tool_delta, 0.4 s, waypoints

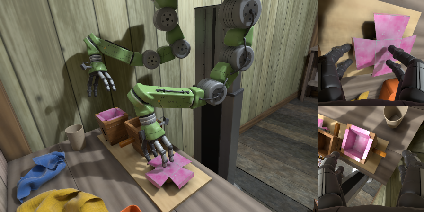R -317 301 905, 10 90 -42, -84 30 46, 126, tips 18 -74 147, 18 74 147, -18 74 147, -18 -74 147. L -36 479 580, 20 96 -22, 64 -29 -71, 78, tips 18 43 147, 18 -52 147, -18 -52 147, -18 44 147. Base. Camera 542, -3 41 91, 100 8 0

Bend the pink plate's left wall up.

R500500500500500500500 L503495519496500500499t500499500i500500500m500500500r500500500
